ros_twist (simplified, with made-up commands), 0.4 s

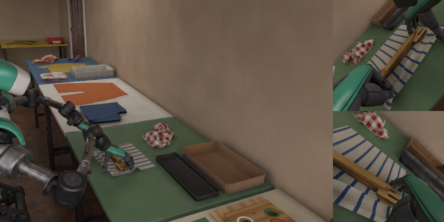R 549 -107 12, -1 1 -100, 100 1 -1, 96, tips 15 -13 123, 21 106 124, 5 120 123, -13 104 122, -28 104 102. L 490 92 40, -2 1 -100, -96 26 2, 0, tips 14 -46 124, 21 -50 126, 4 -47 125, -12 -47 122, -27 -49 109. Base. Camera 104 -1391 768, 45 83 -33, 88 -47 3

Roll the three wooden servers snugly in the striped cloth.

right_twist: {linear: {x: -0.014, y: 0.000, z: -0.004}, angular: {x: 0.00, y: -0.02, z: 0.00}}
right_gripper: {position: 0.096}
right_thumb: {thumb_x: 0.000, thumb_y: 0.000, thumb_z: 0.000}
right_index: {index_x: 0.000, index_y: 0.000, index_z: 0.000}
right_middle: {middle_x: -0.001, middle_y: -0.038, middle_z: 0.007}
right_ring: {ring_x: 0.000, ring_y: 0.003, ring_z: 0.000}
right_little: {little_x: 0.000, little_y: 0.000, little_z: 0.000}
left_twist: {linear: {x: 0.000, y: 0.000, z: 0.000}, angular: {x: 0.00, y: 0.00, z: 0.00}}
left_gripper: {position: 0.000}
left_thumb: {thumb_x: 0.000, thumb_y: 0.000, thumb_z: 0.000}
left_index: {index_x: 0.000, index_y: 0.000, index_z: 0.000}
left_middle: {middle_x: 0.000, middle_y: 0.000, middle_z: 0.000}
left_ring: {ring_x: 0.000, ring_y: 0.000, ring_z: 0.000}
left_little: {little_x: 0.000, little_y: 0.000, little_z: 0.000}
cmd_vel: {linear: {x: 0.000, y: 0.000}, angular: {z: 0.000}}
